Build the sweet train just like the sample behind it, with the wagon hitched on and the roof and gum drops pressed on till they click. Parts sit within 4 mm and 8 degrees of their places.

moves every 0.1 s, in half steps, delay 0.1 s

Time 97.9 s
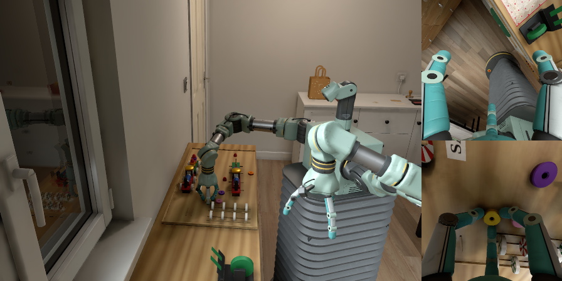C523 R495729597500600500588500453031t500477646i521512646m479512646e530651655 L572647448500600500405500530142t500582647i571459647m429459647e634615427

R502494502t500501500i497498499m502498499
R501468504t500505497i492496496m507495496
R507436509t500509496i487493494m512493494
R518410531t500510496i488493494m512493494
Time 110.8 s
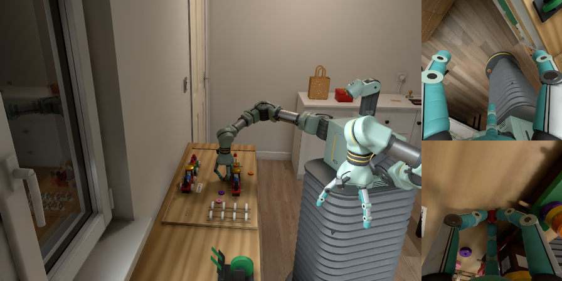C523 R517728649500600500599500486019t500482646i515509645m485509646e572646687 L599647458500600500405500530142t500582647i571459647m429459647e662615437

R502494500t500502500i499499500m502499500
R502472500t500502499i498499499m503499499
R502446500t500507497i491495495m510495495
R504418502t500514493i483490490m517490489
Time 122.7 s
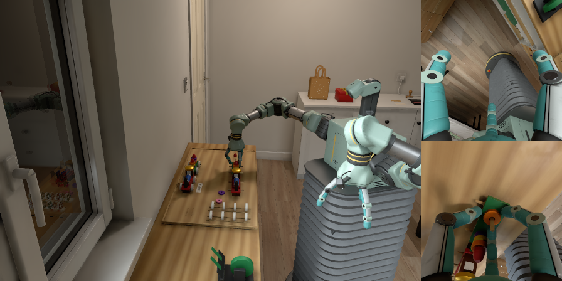C523 R534720677500600501599500483041t500472647i524514646m475515647e596646707 L599647458500600500405500530142t500582647i571459647m429459647e661615437

R498406488500498502500
R494402469500496500500
R481426427500490500500
R467460389500484500500
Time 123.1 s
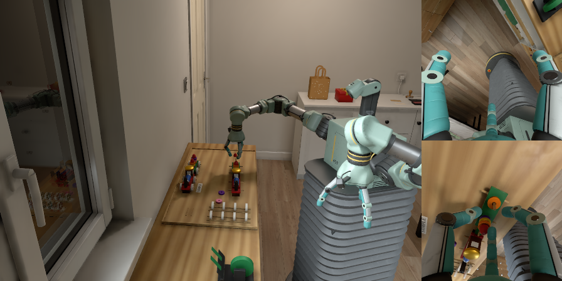C523 R533705674500600500599500484041t500472647i524514646m475515647e597643707 L600647458500600500405500530142t500582647i571459647m429459647e661615437

R459488362500480500500
R456498353500480500500e401472419
R456500351498480500500e402474409
R456500353498480500500
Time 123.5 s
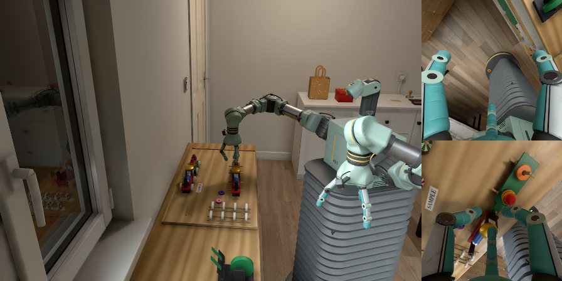C523 R525702650500600501600500496041t500472647i524514646m475515647e582638697 L599647458500600500405500530142t500582647i571459647m429459647e661615437

R458500354498480500500
R458500356500482502500
R458500356500482502500
R456502355498482502500
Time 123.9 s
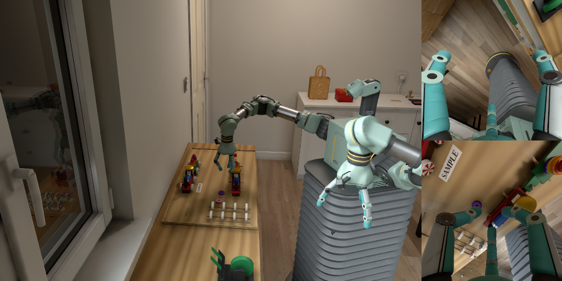C523 R517703624500600501600500508041t500472647i524514646m475515647e566635678 L599647458500600500405500530142t500582647i571459647m429459647e662615437

R459510362498480500500
R463522374498482500500
R474552414500488502500
R488578454500494502500
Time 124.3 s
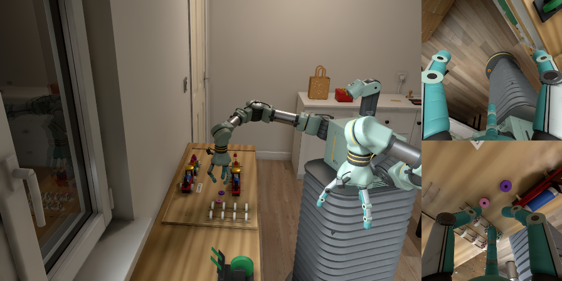C523 R509707597500600500598500520041t500472647i524514646m475515647e553637652 L599647457500600500405500530142t500582647i571459647m429459647e662615437

R498590488
R500580500
R501552504
hold
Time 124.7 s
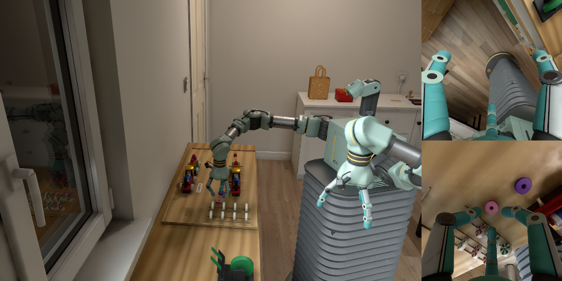C523 R508722596500600500598500521041t500472647i524514646m475515647e552646649 L600647458500600500405500530142t500582647i571459647m429459647e662615437

hold
hold
R502498502
hold
hold
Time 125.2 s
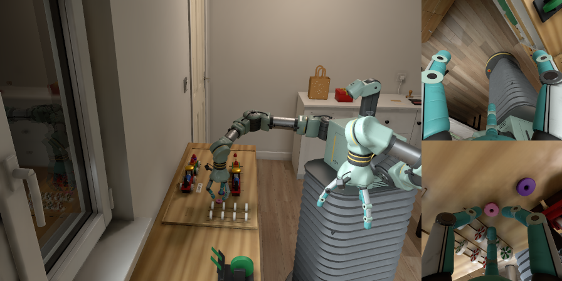C523 R508722596500600500598500521041t500472647i524514646m475515647e552646649 L600647458500600500405500530142t500582647i571459647m429459647e662615437

R502498502
R501500504
hold
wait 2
R500520502
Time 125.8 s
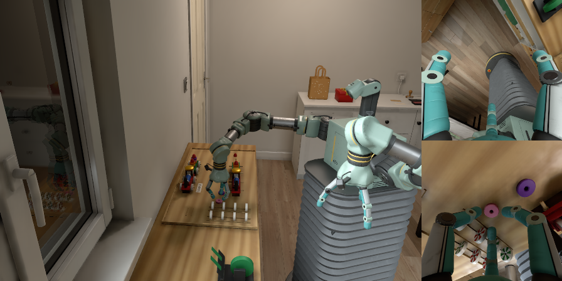C523 R508723596500600500598500521041t500472647i524514646m475515647e552647650 L600647458500600500405500530142t500582647i571459647m429459647e662615437

R498538504t500505500i497499501m503498500
R500538504t500506500i497498501m504497500
R500520502498500500500t500506500i496498500m504497500
Rt500505500i495497500m504497500
